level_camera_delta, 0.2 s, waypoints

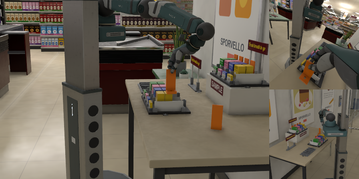R 170 282 1520, -39 92 -6, -26 -4 96, 3, tips 15 37 124, 21 56 125, 5 54 125. Base. Camera 1348, 0 24 97, 100 -1 0

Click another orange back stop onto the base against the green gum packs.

R500500500500500500497t500505499i500499500m500498500 B500500514
